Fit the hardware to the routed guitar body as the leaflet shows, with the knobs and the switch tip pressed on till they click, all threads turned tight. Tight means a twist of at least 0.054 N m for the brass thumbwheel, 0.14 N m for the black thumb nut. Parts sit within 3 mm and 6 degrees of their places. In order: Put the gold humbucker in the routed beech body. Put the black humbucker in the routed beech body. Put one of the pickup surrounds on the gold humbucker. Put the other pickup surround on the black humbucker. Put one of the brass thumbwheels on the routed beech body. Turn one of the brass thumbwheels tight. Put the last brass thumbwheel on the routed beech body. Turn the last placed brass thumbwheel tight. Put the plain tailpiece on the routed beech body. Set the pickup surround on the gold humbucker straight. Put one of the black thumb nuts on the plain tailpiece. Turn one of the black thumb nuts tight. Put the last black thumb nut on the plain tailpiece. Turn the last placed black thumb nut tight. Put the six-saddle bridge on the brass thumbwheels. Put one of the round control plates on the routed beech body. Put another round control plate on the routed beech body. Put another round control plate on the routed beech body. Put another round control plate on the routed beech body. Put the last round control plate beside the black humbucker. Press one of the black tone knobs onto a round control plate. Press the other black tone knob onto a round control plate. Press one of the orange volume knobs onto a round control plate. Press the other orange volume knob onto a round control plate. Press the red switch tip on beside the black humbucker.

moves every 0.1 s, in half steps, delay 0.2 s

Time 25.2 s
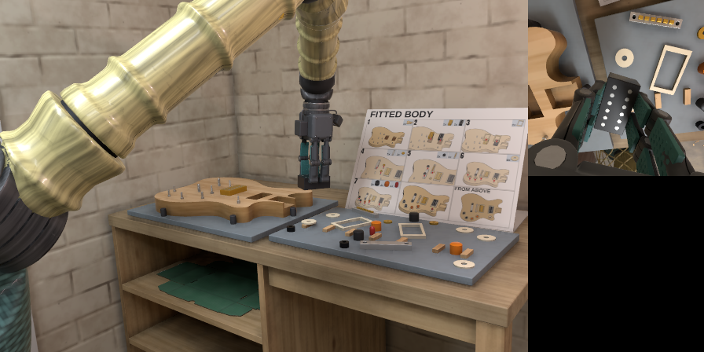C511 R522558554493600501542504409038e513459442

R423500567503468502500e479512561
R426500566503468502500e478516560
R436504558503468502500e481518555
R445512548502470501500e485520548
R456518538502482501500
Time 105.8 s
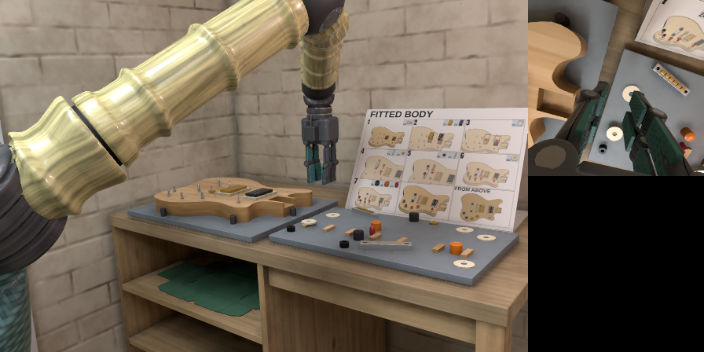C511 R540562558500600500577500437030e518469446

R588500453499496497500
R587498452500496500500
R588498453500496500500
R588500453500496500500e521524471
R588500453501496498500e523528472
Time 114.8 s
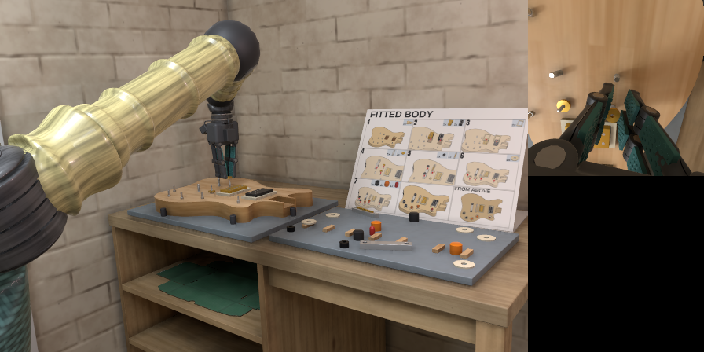C511 R467566615499600500581501559017e484484498

R500518500e506512502
R500518500e506514502
R500514500
R500506500
hold
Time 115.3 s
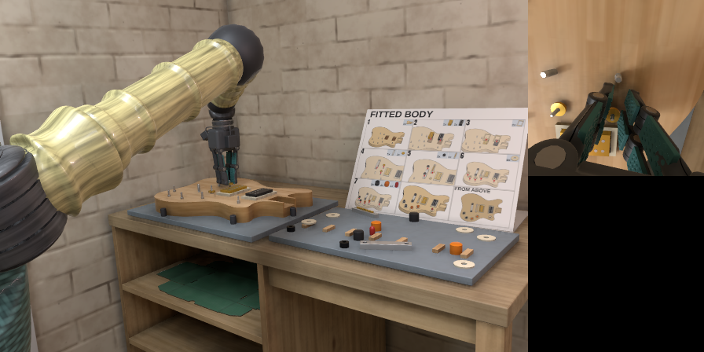C511 R467571615500600500580501559017e485487498

hold
R505502503500544500500
R509500504498588499500e482484505
R512500503498600499500e482484505
R512500500499600497500e482480502
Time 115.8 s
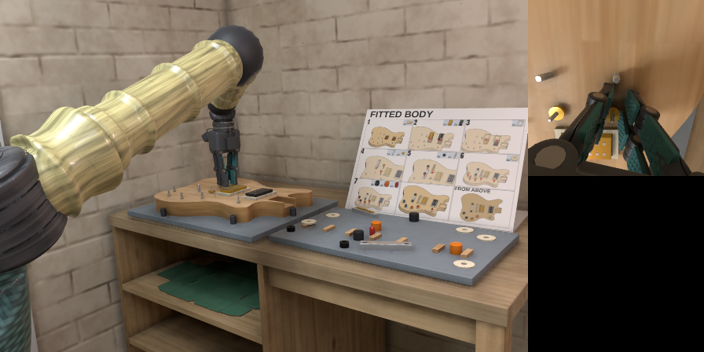C511 R468572615499600500592501539017e483485499

R513500499499602497500e482480502
R512500496498602499500
R510500492498602499500
R508500491499598497500e479472498
R505500492498584499500
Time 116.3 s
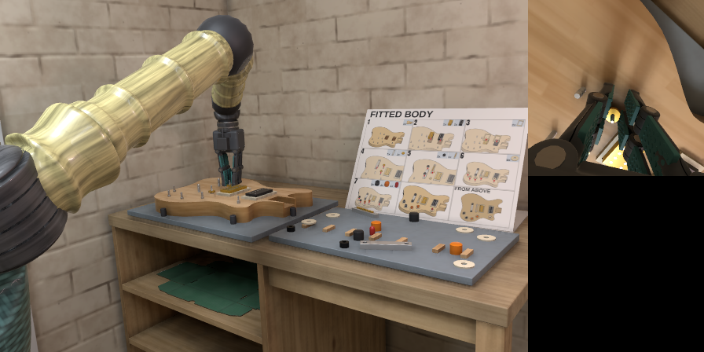C511 R472572615500600500584500446017e478479499

R504500493500564500500
R501500496500536500500
R499500497498512499500
hold
hold
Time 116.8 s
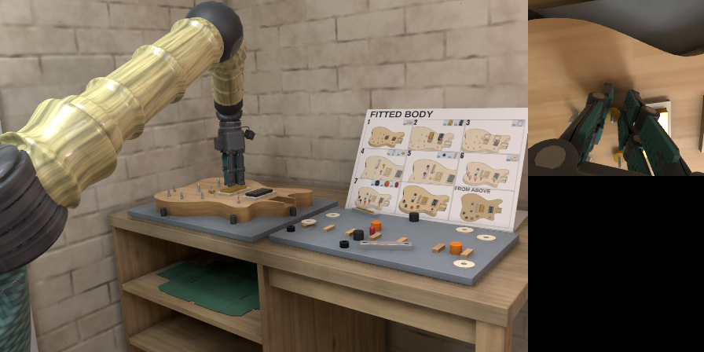C511 R473572613500600500540500408017e475475499

R500500500500500500510
R500500500500500500507
hold
hold
R496498502500476500500
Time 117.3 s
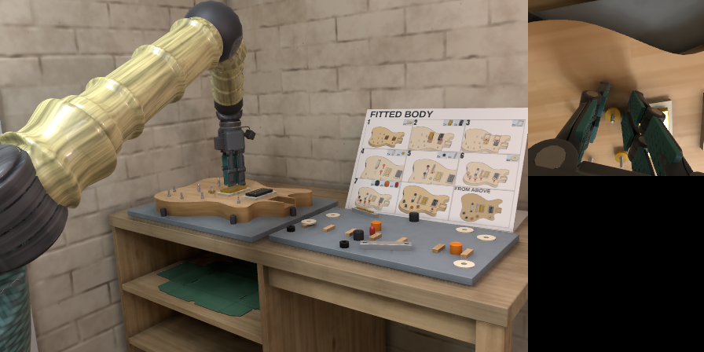C511 R473572613500600500540500408025e475475499

R493498507500432500500e516522501
R493500510500404500500e522530503
R492500509500396500500e522530503
R488500507500394500500e519526500
R485500505500392500500e517526499
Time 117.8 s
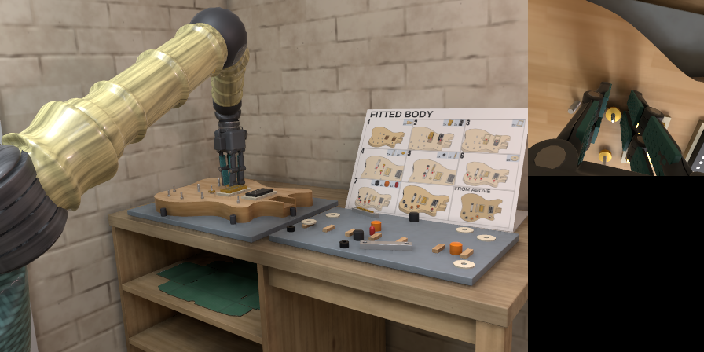C511 R472572614500600499581499441025e479480499

R484500502500390500500e517524499
R487500498500388500500e519520496
R487498494500388500500e520518494
R487500491500390500500e522518493
R489500491500390500500e521516490
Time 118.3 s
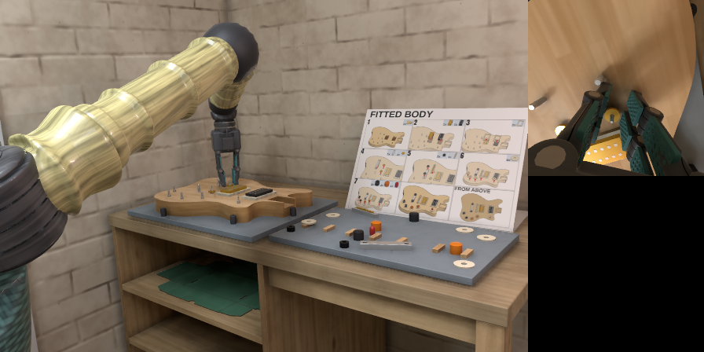C511 R468572615500600499591500541025e484487499

R493500488500392500500e521514490
R494500487500394500500e524518489
R496500488500394500500e524518489
R499502487500394500500e523518491
R502502487500396500500e523516487
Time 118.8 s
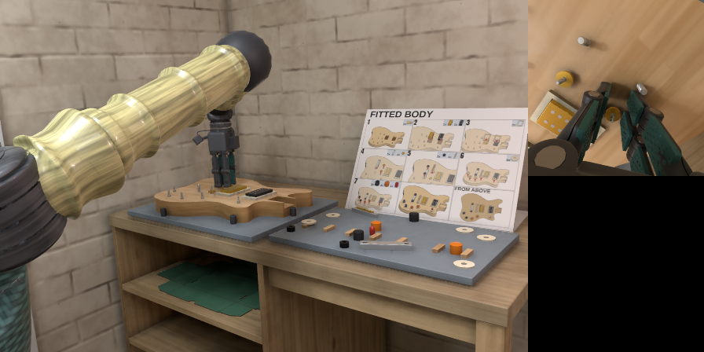C511 R466571612501600499511500599025e491491496

R504502486500398500500e524520489
R507502490500412500500
R506502494499430502500
R502502497499460502500
R501500498500488500491
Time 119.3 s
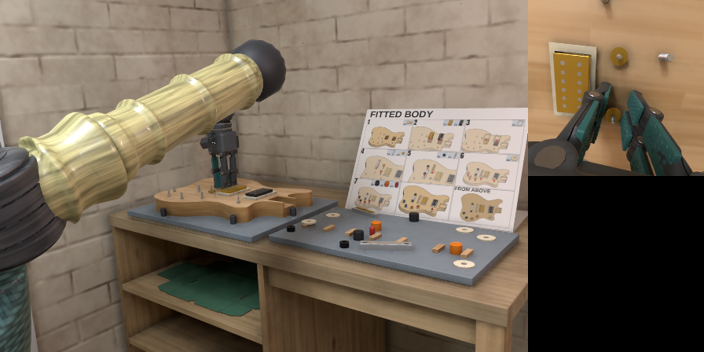C511 R467572609501600500428501570025e496495494

hold
hold
hold
R499502502500508500500
R495502504500544500500e478470507
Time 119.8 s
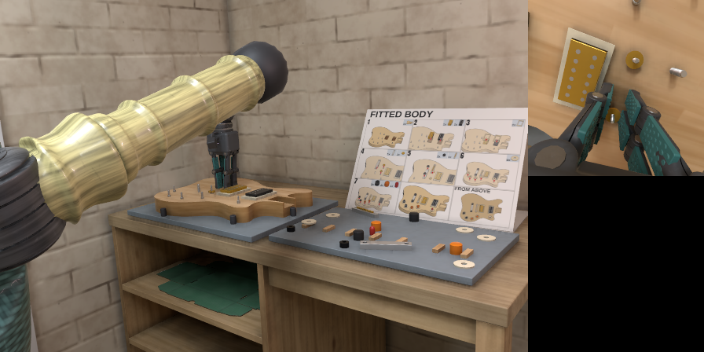C511 R467572609501600500421501561019e496495493

R492502509500584500500
R492500512498604499500
R496500514500606500500e472480513
R498500513501606498500e476484511
R501500513501606498500e475484512
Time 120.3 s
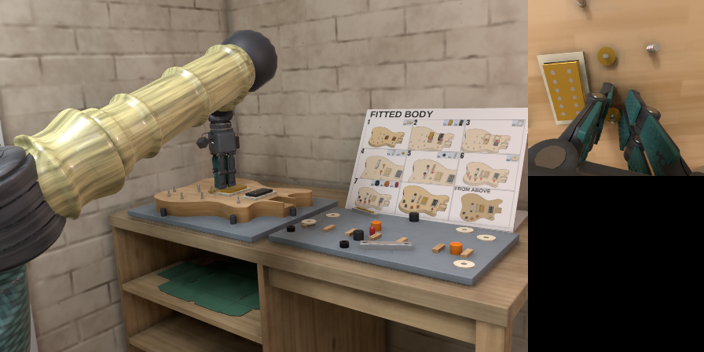C511 R466572610500600499473501596019e489488496

R503500514500608500500e473482511
R506500513500610500500e473482511
R510500511501610498500e475482510
R511500509501610498500e476482508
R513500506501610498500e476480508
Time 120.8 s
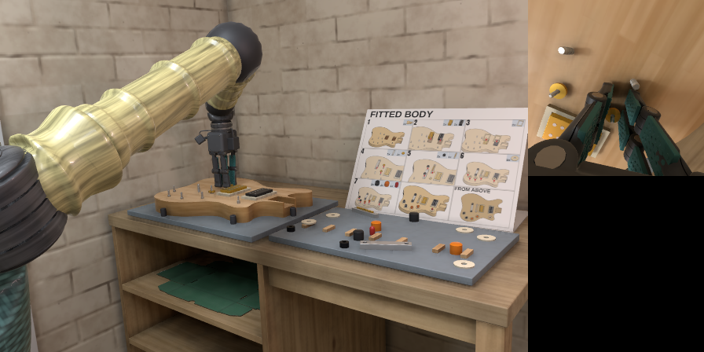C511 R467572614500600499569501573019e482484499

R514500504500610500500e475478505
R513500502500610500500e475478505
R513500499499610497500e475476502
R512500496499610497500e475474502
R512500493499610497500e473472501
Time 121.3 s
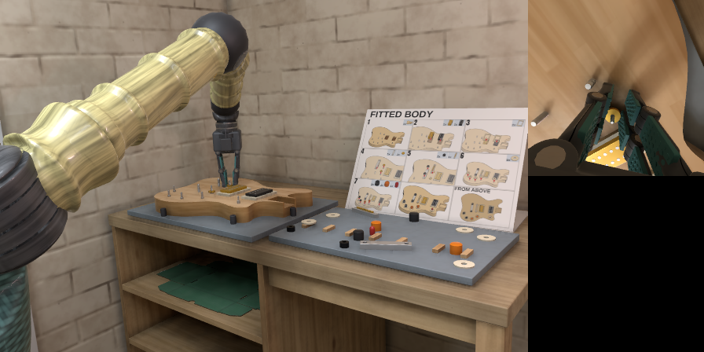C511 R470572615499600500597500476019e476478500

R510500492500598500500
R507500493500578500500
R503500495499548497500
R501500498499520497500
hold
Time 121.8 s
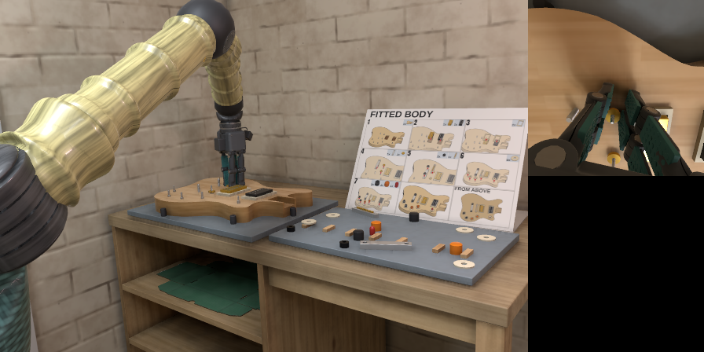C511 R473572613500600500544500410019e470472500

hold
R501500503500498500510
R501500503500498500505
hold
hold
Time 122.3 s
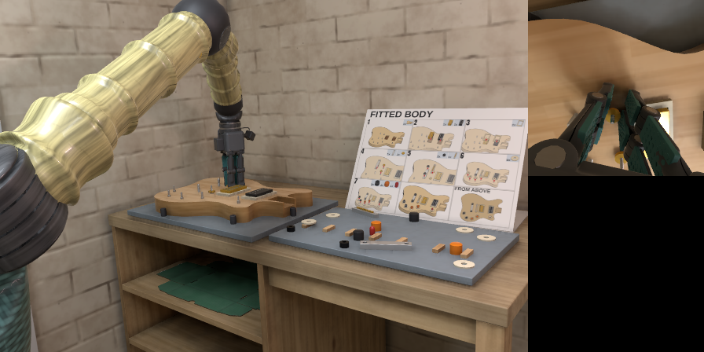C511 R473572613500600500539500408024e470472500

R497500501500486500500
R495498504500444500500
R492498509500404500500e527524496
R489496510500390500500e531528496
R488496507500390500500e528526497
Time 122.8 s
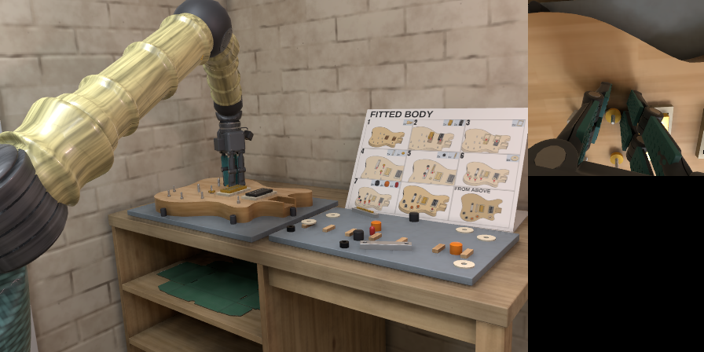C511 R472572614500600499564499423024e473475500

R486498503500390500500e525524498
R486500500500390500500e524524496
R486502500500388500500e522522495
R486500496500388500500e523520494
R486500493500390500500e524518492
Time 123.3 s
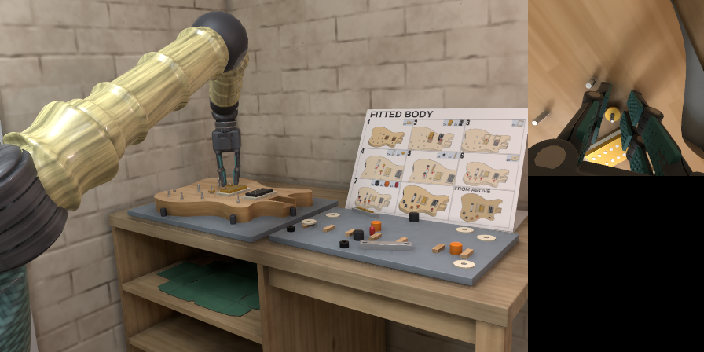C511 R469572615500600499598500518024e480482500

R489500491500390500500e524516489
R493498488500390500500e527516489
R493500486500390500500e528518487
R497500486500392500500e528518487
R499502487500394500500e527518489
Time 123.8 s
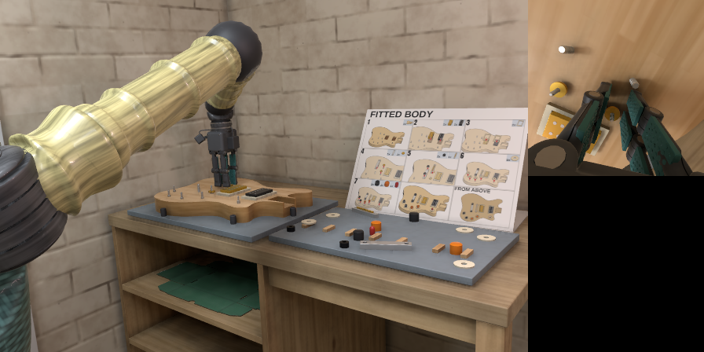C511 R466572613501600500532500595024e487486497

R503502488500394500500e527520489
R506504487500396500500e527522489
R505504489500412500500e520518492
R506502494500432500500e514512493
R502500497500460500500e508508498
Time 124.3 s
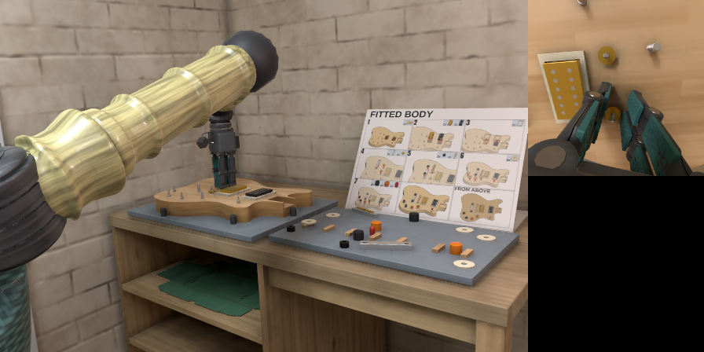C511 R467572609501600500438501578024e494491494

R499500497500486500492
hold
hold
hold
R499500502500508500500
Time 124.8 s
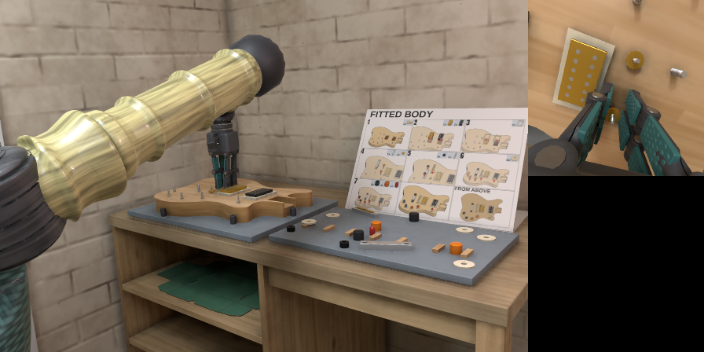C511 R467572609501600500420500560019e495492493

R497502505500546500496e473468509
R493500510500586500500
R494500513498604499500
R496500514500606500500e470478514
R498500513500606500500e473482511
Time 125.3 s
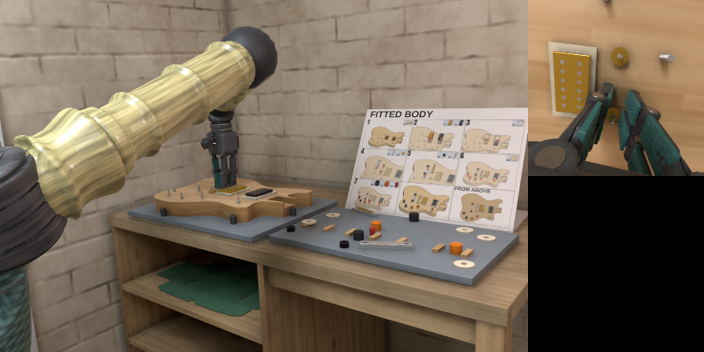C511 R466572610500600500454501589019e488486496

R500500514500610500500e471482512
R503500514501612498500e471482512
R506500513501610498500
R510500511500610500500
R511500509500610500500
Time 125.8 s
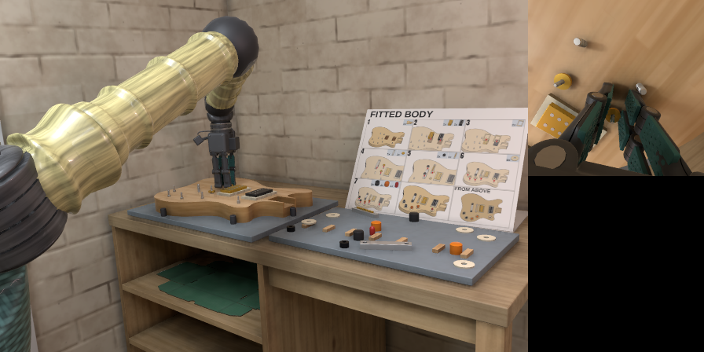C511 R466572613500600499553500585019e480481499

R513500506501610498500e474480507
R514500504501610498500e476482504
R513500502501610498500e473480504
R513500499499610497500e471478505
R512500496500610500500
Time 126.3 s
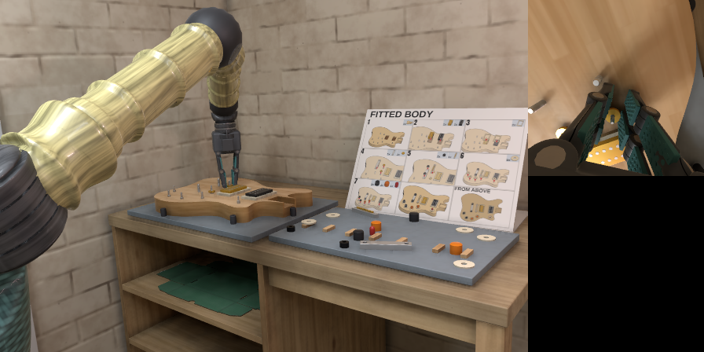C511 R470572615500600500600500495018e473476501

R512500493500610500500
R510500492501596498500
R506500494499576497500
R502500497498546499500
hold
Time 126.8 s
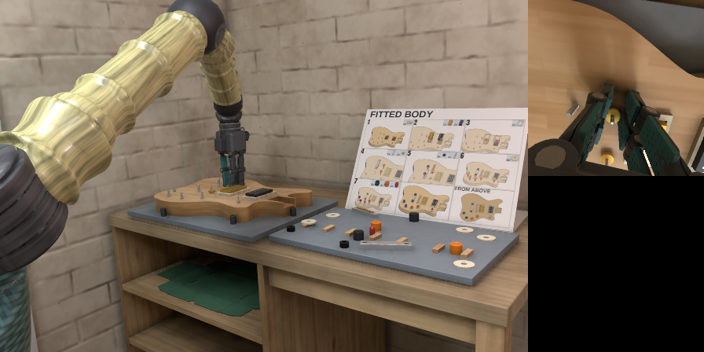C511 R473573613500600500552500414018e465469501

hold
R502500501500500500506
hold
R500498500
hold
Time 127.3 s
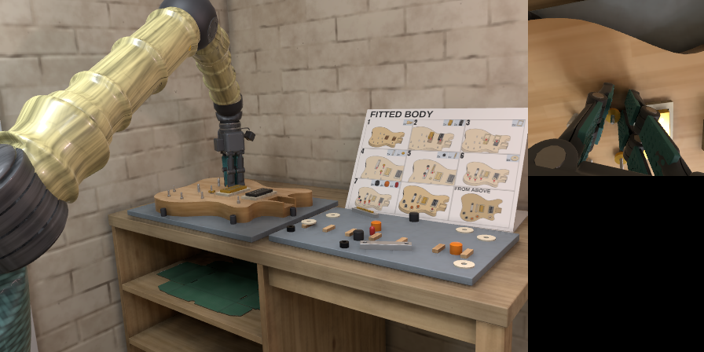C511 R473573613500600500539500408024e464469502

R498500499500496500500
R495500504500460500500e518510495
R495498508500416500500
R492496509500396500500
R487496508501390498500e534524496
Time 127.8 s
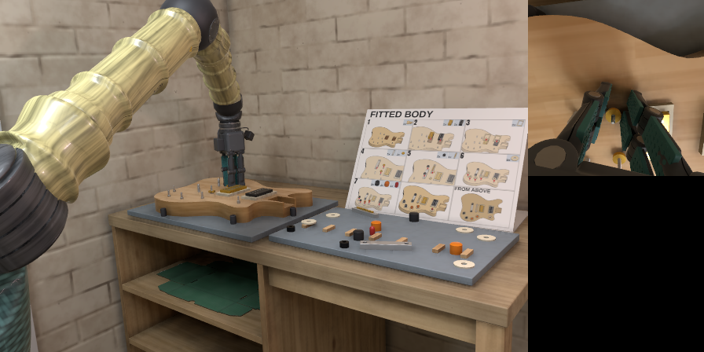C511 R472572614500600500566500425024e467471501

R485498505501388498500
R486498503500390500500
R487500498500390500500
R485500497500390500500e530522494
R487498494500390500500e532522492
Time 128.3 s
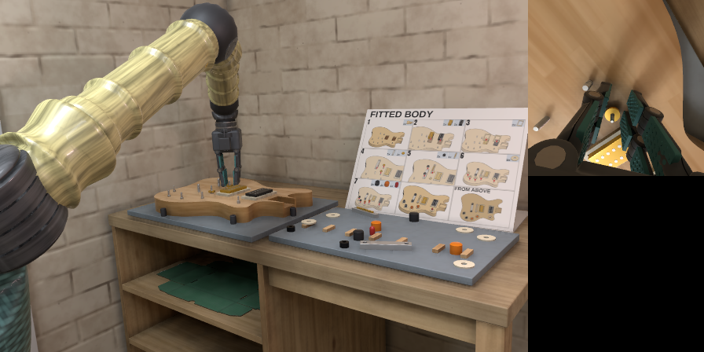C511 R469572615501600500600500510024e475477500

R489500491500388500500e530520491
R490500489500388500500e531518489
R492500487500390500500e531518489
R496500488500390500500e529518488
R499502487500390500500e529520488
